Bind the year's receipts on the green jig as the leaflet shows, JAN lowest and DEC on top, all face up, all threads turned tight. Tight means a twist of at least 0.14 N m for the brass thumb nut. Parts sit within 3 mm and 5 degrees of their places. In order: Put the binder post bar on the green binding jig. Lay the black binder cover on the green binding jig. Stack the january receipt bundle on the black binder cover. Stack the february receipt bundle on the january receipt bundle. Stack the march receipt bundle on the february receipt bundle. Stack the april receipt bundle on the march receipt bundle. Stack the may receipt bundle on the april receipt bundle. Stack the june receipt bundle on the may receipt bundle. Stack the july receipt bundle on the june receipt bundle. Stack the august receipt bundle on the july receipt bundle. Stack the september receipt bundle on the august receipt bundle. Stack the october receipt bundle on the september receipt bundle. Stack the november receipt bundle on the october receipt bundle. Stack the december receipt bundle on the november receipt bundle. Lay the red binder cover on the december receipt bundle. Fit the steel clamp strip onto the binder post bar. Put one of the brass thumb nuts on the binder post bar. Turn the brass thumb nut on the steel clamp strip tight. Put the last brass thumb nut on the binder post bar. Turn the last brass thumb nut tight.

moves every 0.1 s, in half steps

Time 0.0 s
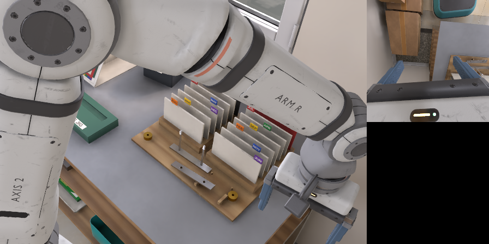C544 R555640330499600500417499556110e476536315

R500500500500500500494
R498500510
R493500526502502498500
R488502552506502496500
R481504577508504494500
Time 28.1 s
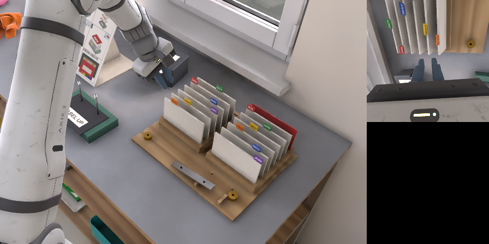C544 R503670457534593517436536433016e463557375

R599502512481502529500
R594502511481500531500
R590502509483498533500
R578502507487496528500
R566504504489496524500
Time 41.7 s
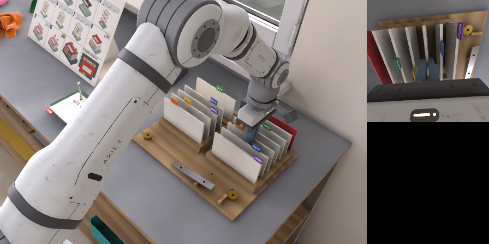C544 R556682417499600500431499428004e503568364

hold
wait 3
R500478500
R498454500
R496428500500500496500
R490416498502502492500
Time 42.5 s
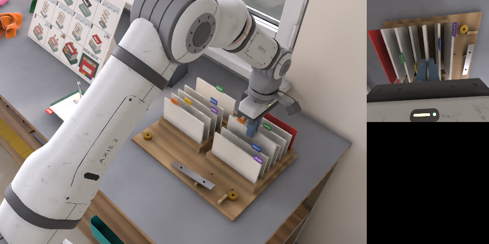C544 R555674417501600500431500428004e500564362

R476406499505506484500
R462406499509508474500
R448414502511508468500
R440426508511508466500
R429442517513506468500
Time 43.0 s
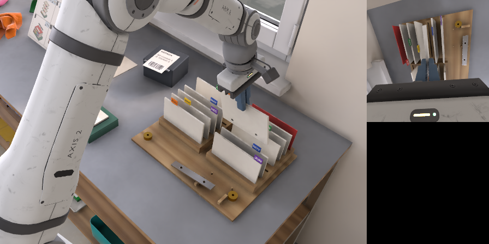C544 R545651417525597507429523433004e481546351

R417456525515502469500
R409478533515500471500
R405496540515498475500
R404512544515496479500
R405518542515496483500
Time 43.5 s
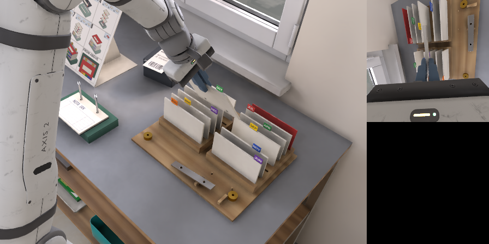C544 R521646426549585519439549438004e464540347

R405520540517496483500
R403520538517496481500
R401520536519494479500
R403520534521494479500
R403522532523494479500
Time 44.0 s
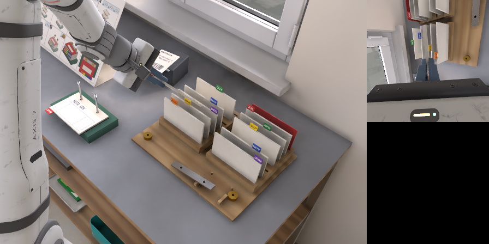C544 R495651436562570535453569446004e452542353

R403522532525494479500
R403524532525494479500
R403528528527494481500
R403532526529492481500
R403532524529492479500
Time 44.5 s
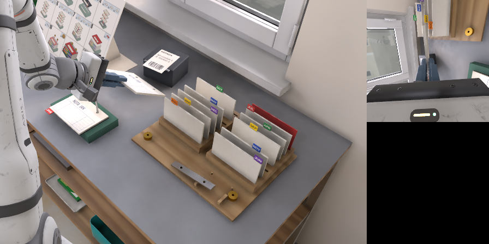C544 R469658444570546554471588463004e436551367

R403532518529492479500
R400532514529492481500
R400530508529492481500
R402530506529492479500
R408530501527492481500
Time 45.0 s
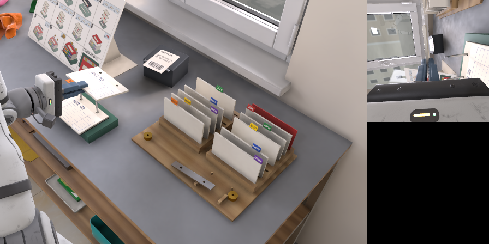C544 R442667448572516568491599487004e413570380

R420530501523492483500
R444530500518494487500
R466528499510496494500
R486524499504498498500
R496518498
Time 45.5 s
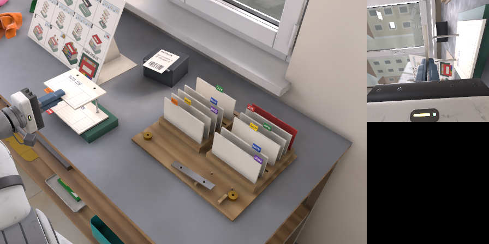C544 R428674448569499572500600501004e400585384

R500510500
hold
hold
R502508500500502498500
R502516500
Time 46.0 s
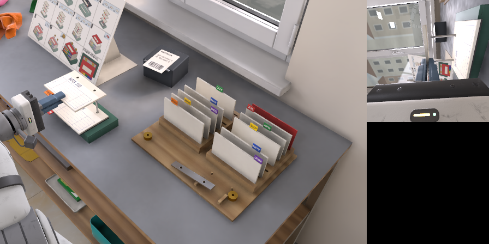C544 R429676448570499572501600500004e400587385

R500522500
R500522500
R500520500
R500518500
hold
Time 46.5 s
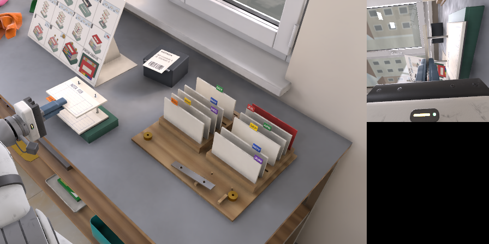C544 R429682448570499572501600500004e399592387

R500502500
hold
hold
R500510500496500504500
R500522500492500508500
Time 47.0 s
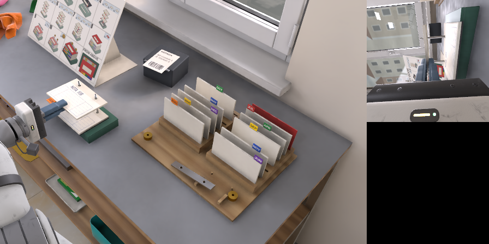C544 R429684448570502572499600498004e399592387

R500532500488500510500
R500538500486500513500
R502534500488500510500
R502526500492500508510
R500514500496500504509
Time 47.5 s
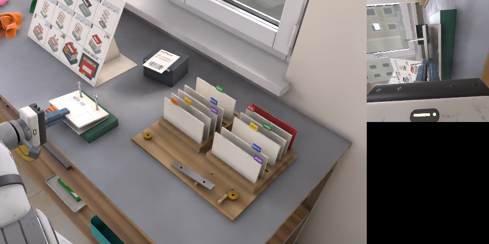C544 R429692448569514571490599489005e399593388

R500502500
hold
hold
hold
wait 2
R487496486
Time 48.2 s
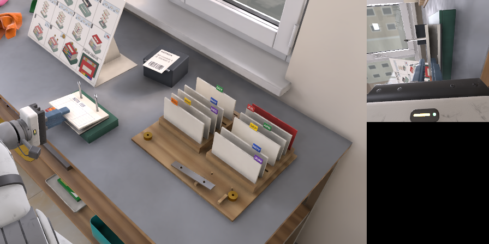C544 R429692448569515571490599489013e399593388

R475494473
R475492473
R487490480498500502500
R508484490490502506500
R528476499484504511503
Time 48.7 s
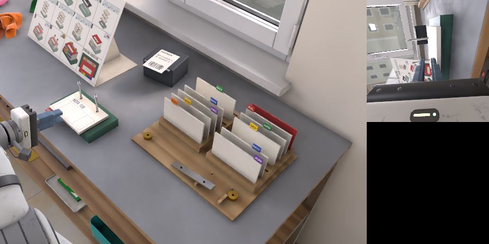C544 R426689443569520570487598485013e396588384

R550468506479506515500
R564464512473506519500
R570460511471506521500
R572458511469506521500
R572460511469508519500
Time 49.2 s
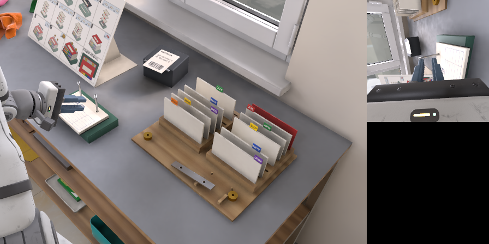C544 R444679446567548557469587462016e416567379

R574462511471508521500
R576466509471506523500
R580470505471504523500
R582476503473504523500
R584480503475504525500
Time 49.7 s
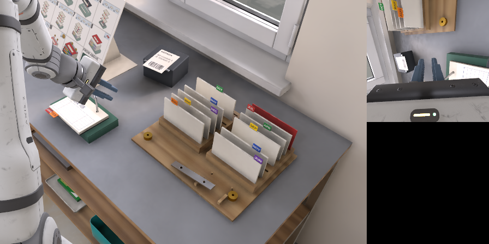C544 R465671447556574537450566443016e437553371

R588484503475502527500
R592488501477502527500
R594494499477504527500
R596500496477504529500
R596502494479502531500
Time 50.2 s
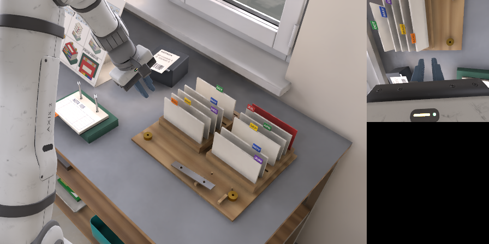C544 R490670447534592517434537434016e456552369

R596504492479500531500
R590502493481498531500
R584502493483496531500
R572500495485496529500
R558502496489496524500
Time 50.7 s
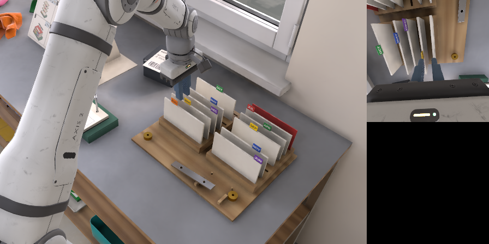C544 R512670445506600502430506429016e475559373

R540506497493496516500
R524508497494498510500
hold
R502502500
hold
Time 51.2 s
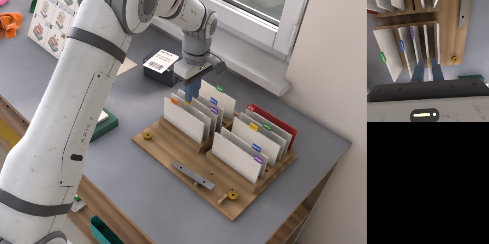C544 R517671445500600499430499428016e481563375

hold
R500512500
R500526500500498500500
R500540500
R500544500
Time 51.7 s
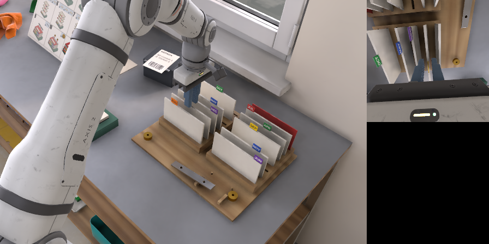C544 R517678445500600499431499428016e482565377

R500538498
R500526498
R500512500
hold
hold
R500498500500500500484
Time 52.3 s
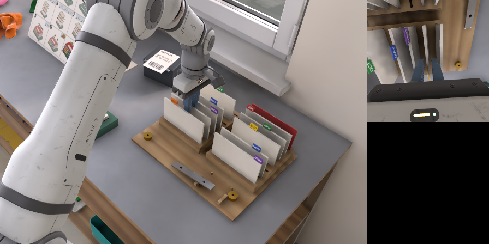C544 R517682445500600499431499428016e483568379

hold
hold
hold
hold
hold
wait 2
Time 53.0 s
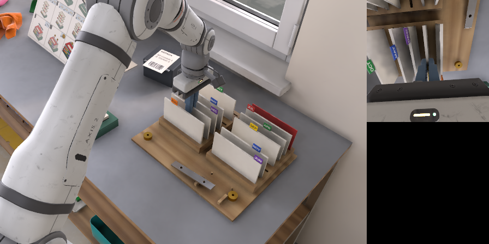C544 R517682445500600499431499428004e483568379

R500480500
R500458500
R500448498
R498452500502500498500
R486460507504500492500
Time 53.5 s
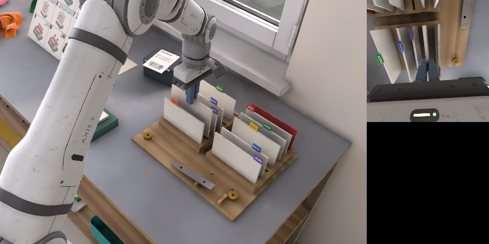C544 R517673445500600500431500428004e481564375

R472468511507502486500
R459472518511502478500
R449474522515502471500
R439472524519500469500
R437470524519500469500
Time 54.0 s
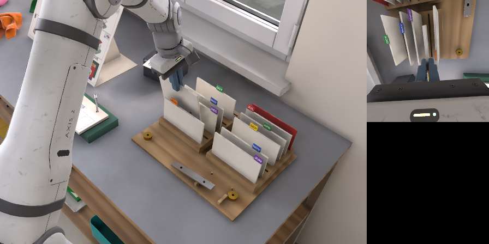C544 R506665450522597511433523430004e468555371

R435468522521498469500
R431468521521496471500
R425468517523496471500
R422472513525498473500
R420482511525498475500
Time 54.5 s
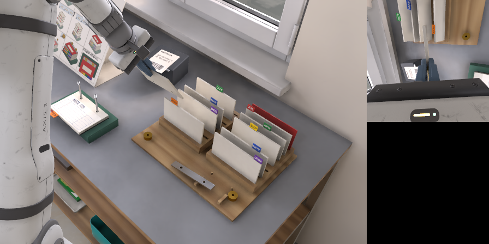C544 R487657455547583531445554437004e453549366

R420492507525498475500
R420502503527498475500
R420512501529498475500
R422518497529498475500
R424524495527498475500
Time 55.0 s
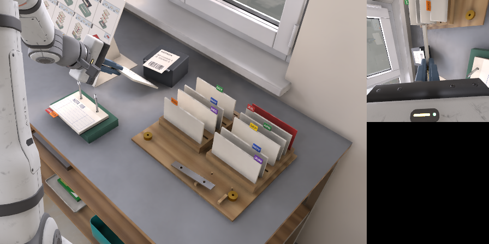C544 R465658456563559550462580453004e438551368

R426526491529498477500
R427528487529496477500
R429528485529494477500
R429526485529494479500
R431526483529494479500
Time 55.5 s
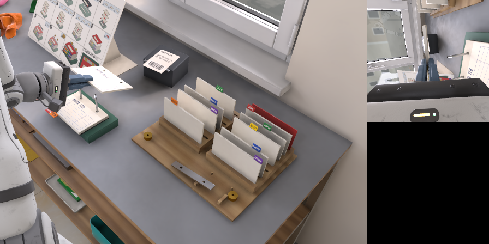C544 R446665452570529565483595475004e419564377

R433526482529496479500
R437524482527496481500
R445524486525496483500
R460524487518498487500
R474524493512498492500
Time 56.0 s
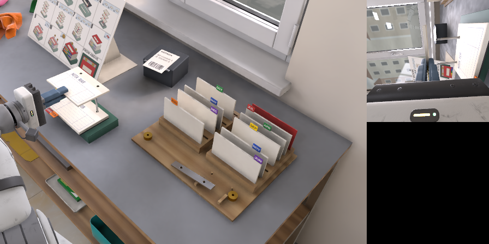C544 R430672448570502571499600498004e402582383

R488520496
R498516500
R500510500500500500500
hold
hold
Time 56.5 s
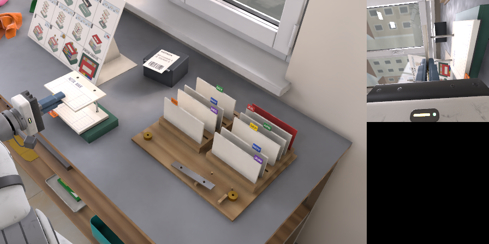C544 R428676448570499572501600500004e400586385

hold
R502508500
R502516500
R500520500
R500520500
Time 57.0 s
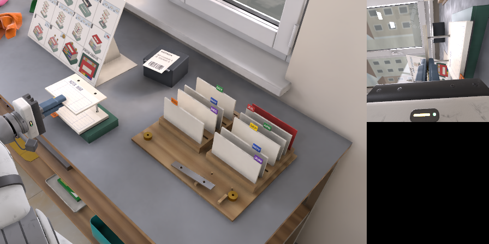C544 R428679448570499572501600500004e399589386

R500520500
R500518500
R500510498
R500502498
hold
hold
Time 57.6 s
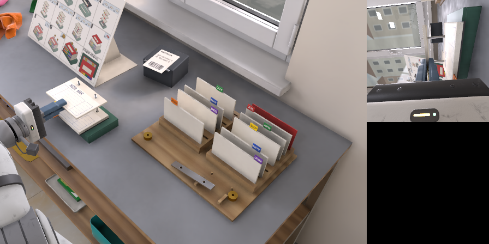C544 R428682447570499572501600500004e398592387

R500508500496500502500
R500518500492500506500
R500528502488500510500
R502532502487502515500
R502530500488502512500
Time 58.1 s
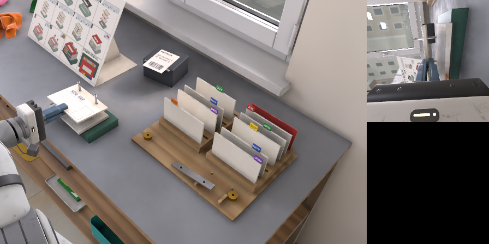C544 R429688448570510571494600493004e399592387

R500524500492500508510
R500512500496500502509
R500502500500500500500
hold
hold
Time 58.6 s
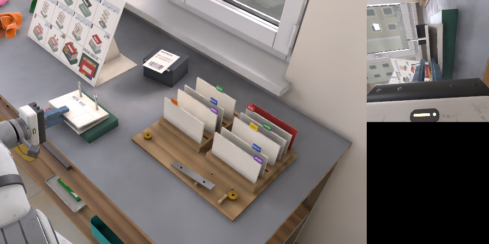C544 R429691448569514571491599490013e399592387

hold
hold
R485496485
R473492471
R467490465
R475492469
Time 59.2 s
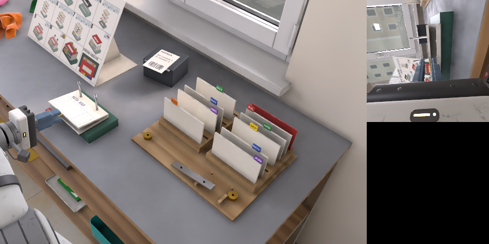C544 R423689442569514571491599490013e395591384

R495490480496502502500
R520486487490502506503
R552476494482504511500
R576470499476506513500
R592466501475508515500
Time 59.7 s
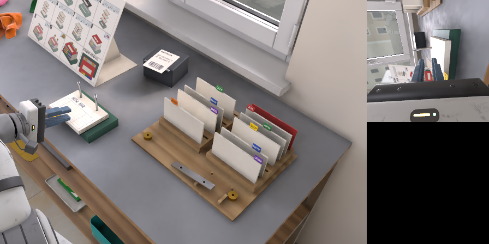C544 R435684440570529565482595476016e403579381

R598464500473510517500
R600464500471510517500
R602464500471508519500
R602468498471508519500
R602468496473508519500
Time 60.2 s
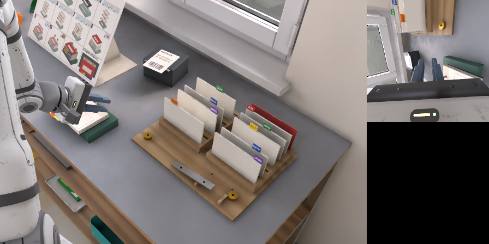C544 R462675440567556548464581454016e429558375

R600472494473508519500
R602476494475506519500
R604480492477506519500
R604482490477506519500
R604484490479506519500
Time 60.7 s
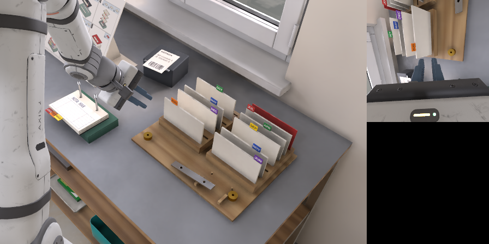C544 R490669438557577529448561441016e450549367

R606488490481504519500
R606490488481504519500
R606492488483504519500
R604496488485504521500
R604500486485504521500
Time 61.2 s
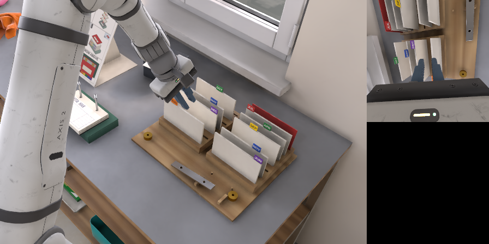C544 R518668434542590513435540435016e467550364

R604502486487502521500
R604502486489500520500
R603504484489498522500
R601504484491496526500
R601504484493496526500
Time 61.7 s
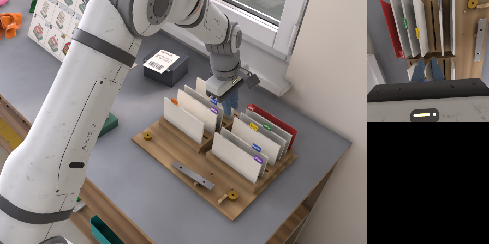C544 R545669430520598504429517432016e486558365

R599504482493494526500
R587506483493494524500
R572508487495494522500
R550510490497496516500
R530510493498498508500
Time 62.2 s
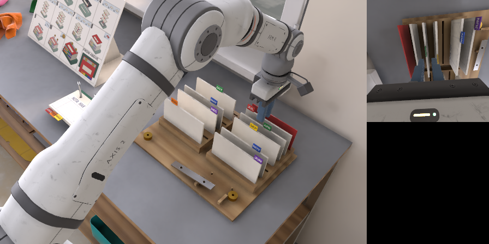C544 R564671427500600500431500428016e504572367

R512506498
R502502500500500500500
R500500500
hold
R500502500
R500512500
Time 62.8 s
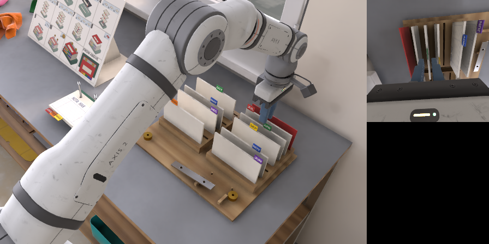C544 R565672427500600500431500428016e505574367

R500524500
R500538500
R500544498
R498538498
R500526500
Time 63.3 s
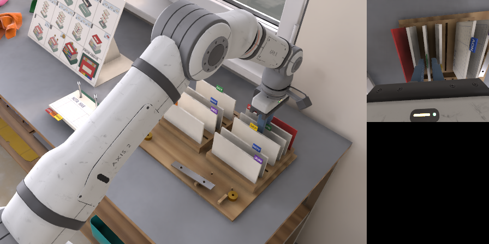C544 R565681427500600500431500428016e507577369

R500512500
hold
hold
R500498500500500500484
R500500500
hold
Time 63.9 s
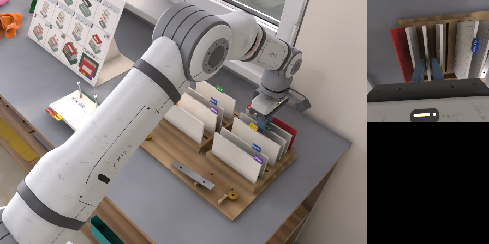C544 R566682427500600500431500428014e508578370

hold
hold
hold
hold
hold
R500476500
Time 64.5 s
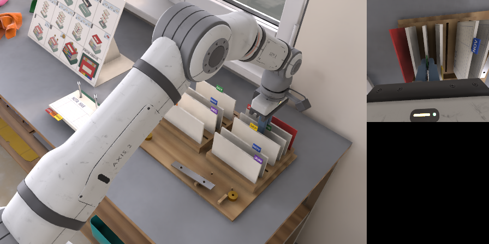C544 R565682427500600500431500428004e508578370

R498450500
R494424498502502496500
R488414498502502492500
R476406497505504480500
R460406497509508470500
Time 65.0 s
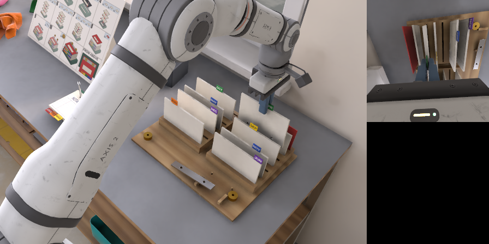C544 R562661426511599503429509430004e500566364

R444412500511508466500
R434426504511508466500
R422448513513506468500
R409464521513504470500
R399482528513502473500
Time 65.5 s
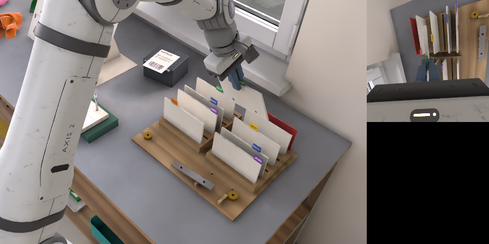C544 R542646429541590512433539437004e477547355

R397500532515500477500
R397512532515496479500
R397516532515496481500
R397516532517496481500
R397518528517494481500
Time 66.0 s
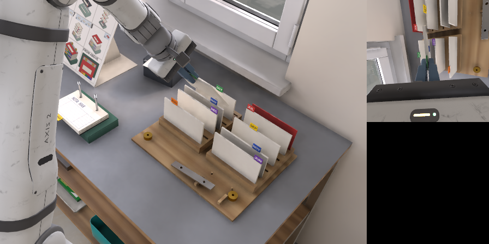C544 R514649438557578526445560442004e462543354

R395518524519494481500
R395518524521494481500
R395518522523494479500
R395520520523494479500
R397524516525492479500
